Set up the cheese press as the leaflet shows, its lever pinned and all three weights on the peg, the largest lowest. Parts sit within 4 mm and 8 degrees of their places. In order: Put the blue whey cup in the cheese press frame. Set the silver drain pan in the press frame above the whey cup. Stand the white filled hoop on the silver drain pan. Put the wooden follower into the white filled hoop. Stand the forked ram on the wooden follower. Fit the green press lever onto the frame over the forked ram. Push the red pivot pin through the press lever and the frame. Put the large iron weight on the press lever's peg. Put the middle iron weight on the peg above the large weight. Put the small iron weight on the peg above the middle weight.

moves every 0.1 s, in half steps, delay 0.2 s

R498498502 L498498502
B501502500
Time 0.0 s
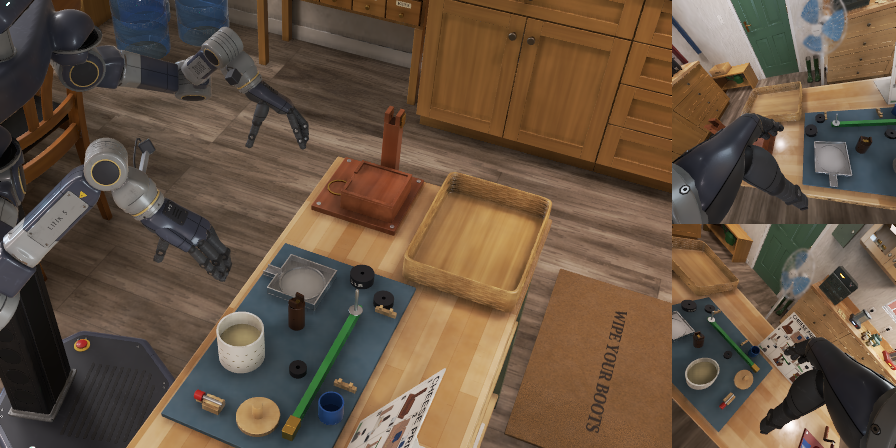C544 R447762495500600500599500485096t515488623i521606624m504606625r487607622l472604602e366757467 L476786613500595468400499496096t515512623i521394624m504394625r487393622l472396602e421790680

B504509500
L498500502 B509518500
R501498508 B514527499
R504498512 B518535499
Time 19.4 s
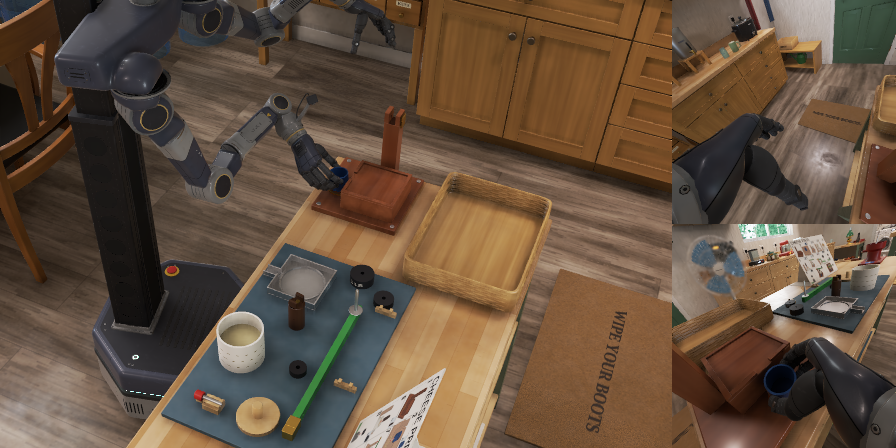C544 R512854670576565498500497400046t515517624i521577625m504578625r488572622l473574609e433835635 L535798740513595470410499457096t515512623i521394624m504394625r487393622l472396602e460805775

R494502499
R493500500
R493500500
R497500499501500504500
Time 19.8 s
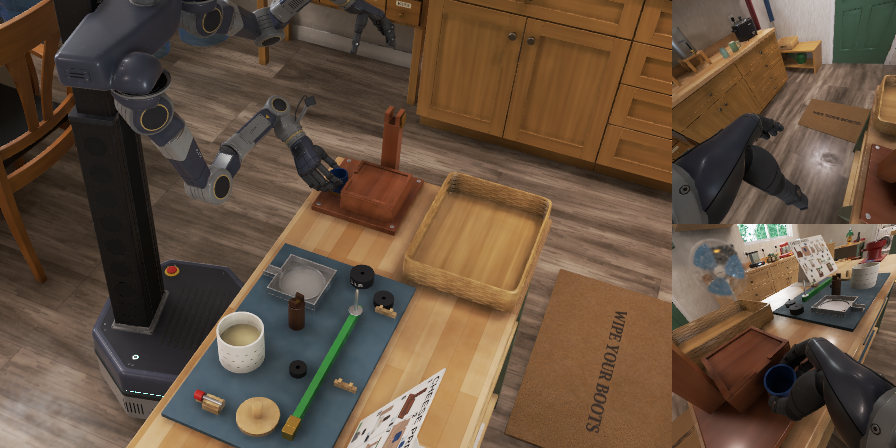C544 R512855670577564498500496400046t515517624i521577625m504578625r488572622l473574609e432836635 L535798740513595470410499457096t515512623i521394624m504394625r487393622l472396602e460805775

R499500498503500508500
R502500496504500509500
R504500495505500511500
R505498497505500511500
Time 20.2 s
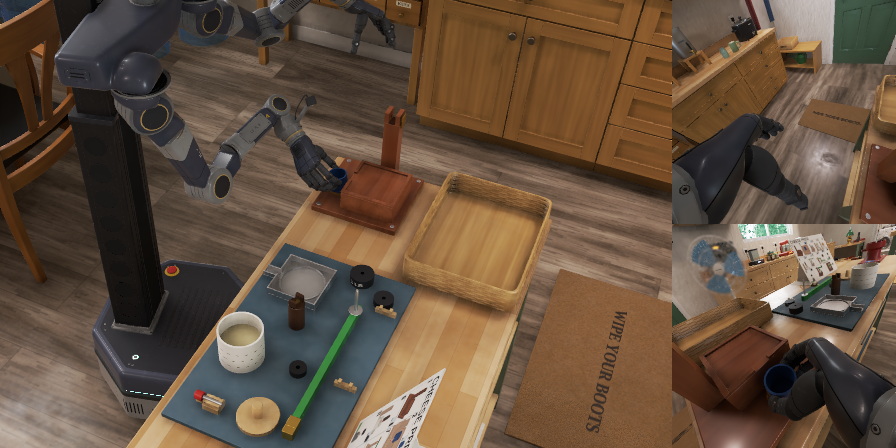C544 R512856671575566498500497400046t515517624i521577625m504578625r488572622l473574609e432835635 L535798740513595470410499457096t515512623i521394624m504394625r487393622l472396602e460805775

R503498498504500509500t501515498
R501500497
hold
hold
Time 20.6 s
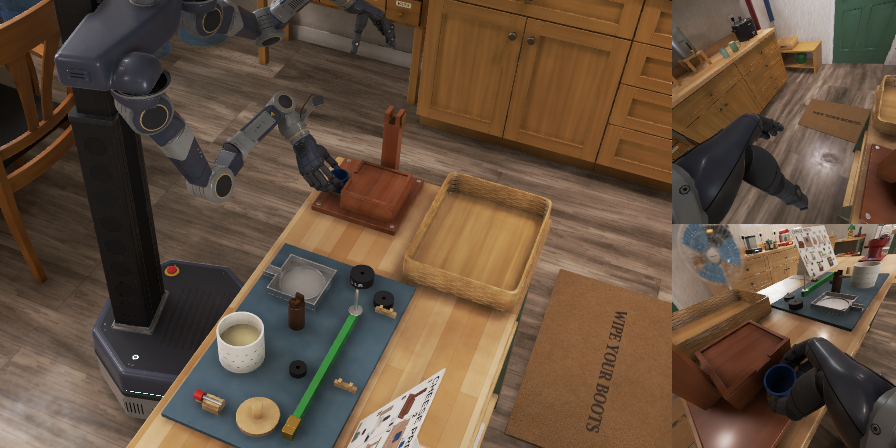C544 R513856670569572501501501400046t515517624i521577625m504578625r488572622l473574609e434835636 L535798740513595470410499457096t515512623i521394624m504394625r487393622l472396602e460805775

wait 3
R499498498i499491499
hold
hold
Rt501512499i500493499m500496499
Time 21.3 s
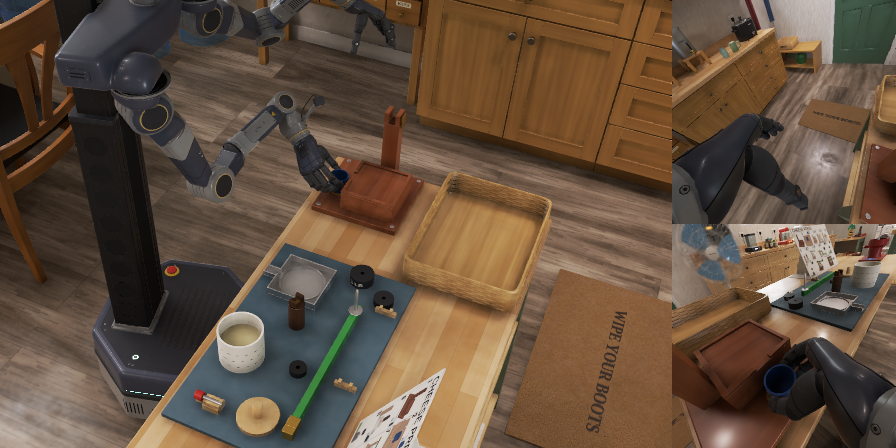C544 R513856670569573501500501400046t515517624i520577625m504578625r488572622l473574609e434835636 L535798740513595470410499457096t515512623i521394624m504394625r487393622l472396602e460805775

Rt500504500i500497500m500498500
Rt500499500i500501500m500501500r500501500l500501500
Rt500498500i500502500m500502500r500502500l500502500
Rt500497500i500503500m500503500r500504500l500504500
Rt500496500i500504500m500504500r500505500l500505500
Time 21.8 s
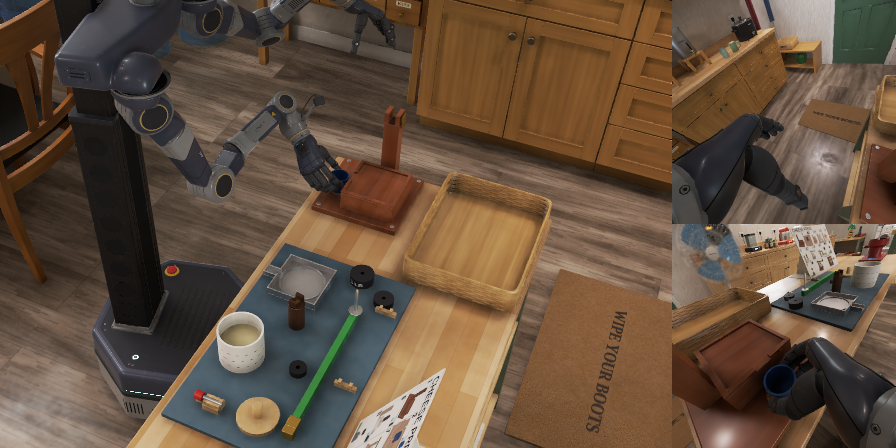C544 R513856670569573501500501400048t515515625i521578626m504578625r488572622l473574609e434835636 L535798740513595470410499457096t515512623i521394624m504394625r487393622l472396602e460805775

Rt500493500i500507500m500507500r500513500l500509500
Rm500505500r500511500l500508500
Rm500503500
Rt500499500
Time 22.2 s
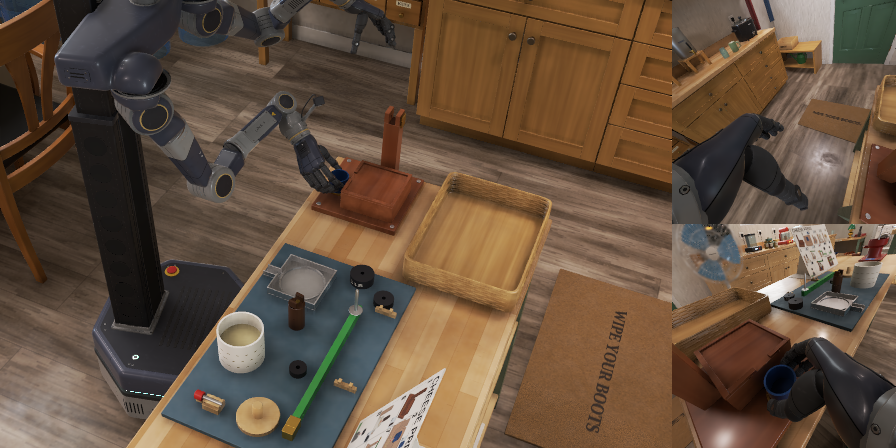C544 R513856670569572501500501400058t515510625i521583626m504583625r487580622l473581610e434835636 L535798740513595470410499457096t515512623i521394624m504394625r487393622l472396602e460805775

Rl500502500
Rl500502500
Rl500502500
hold
hold
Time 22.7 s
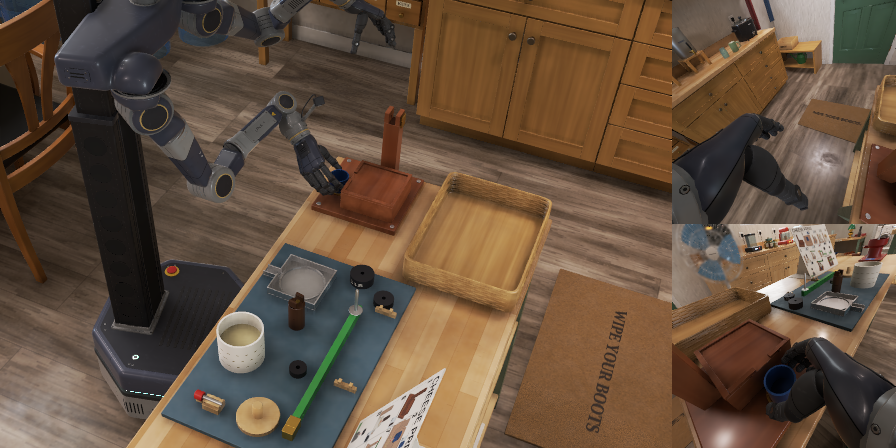C544 R513856670569572501500501400064t515507625i521586626m504586625r487587622l472588609e434835636 L535798740513595470410499457096t515512623i521394624m504394625r487393622l472396602e460805775

R485474496t500492500i500508500m500509500r500509500l500507497
R476446490501498502500t501485500i500517500m500517500r500515500l500513494
R491428470499490506500t501478496i500522496m500520499r500521498l499520489
R512424448498482508500t501479493i500524490m500525492r500520494l499521487
R527440427499474513500t500478488i500521487m500522488r500524487l499519486
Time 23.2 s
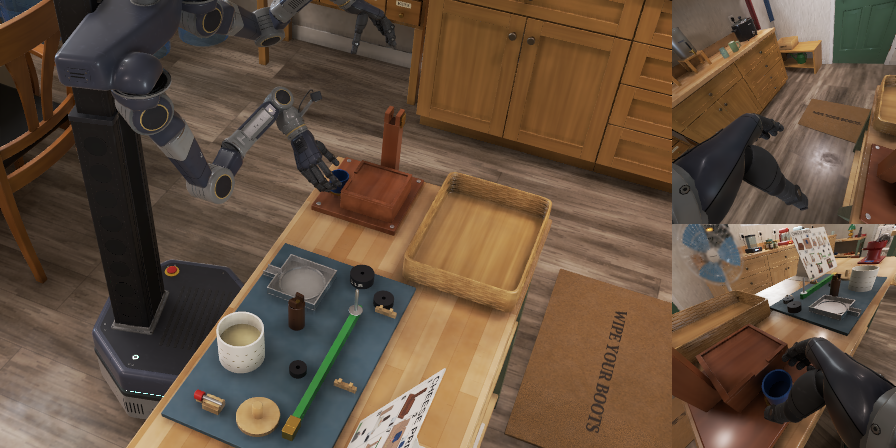C544 R510850670568573502501501400081t515499625i521596626m504595626r487595622l473593608e433835635 L535798740513595470410499457096t515512623i521394624m504394625r487393622l472396602e460805775

R533462414497470517500t498484490i500513491
R528478407494468516500t497491493i500507494m500508494r500508494
R519490409495466513500t500496497r500502498
R511496407495466513500l499504497
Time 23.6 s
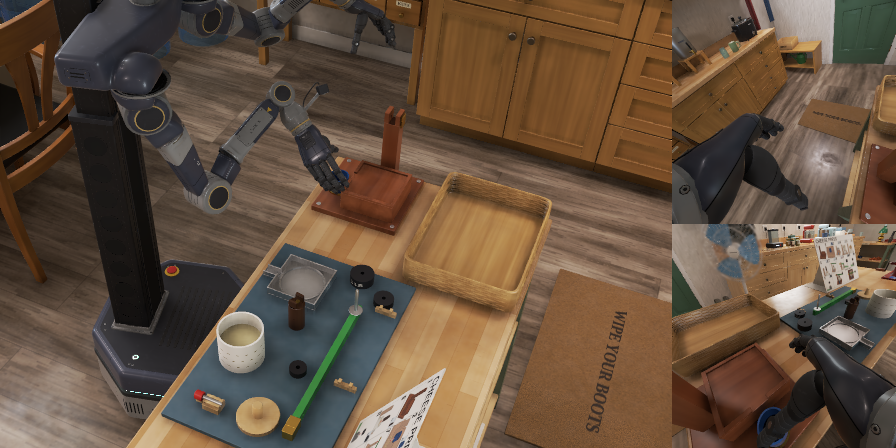C544 R515838655560579513519501402096t515472614i521622613m504622615r487623611l473614595e432837627 L535798740513595470410499457096t515512623i521394624m504394625r487393622l472396602e460805774

R503498406493468515500
R494500407491468516500l499504496
R487502407490468514500l499503497
R479502407489468512500
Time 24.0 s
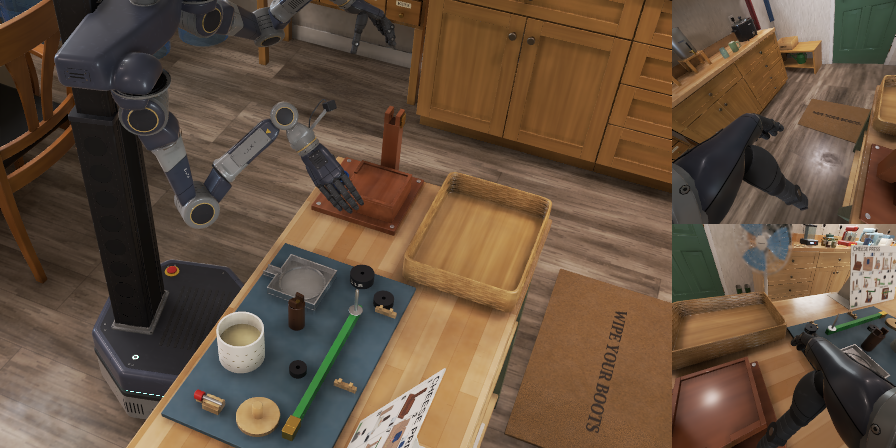C544 R518837635545586523543501410096t515468611i521625611m504626613r487625609l472618591e426840619 L535798740513595470410499457096t515512623i521394624m504394625r487393622l472396602e460805775

R472502410489466512500
R464506413487466514500
R458510415486468512500
R451520419485468510500
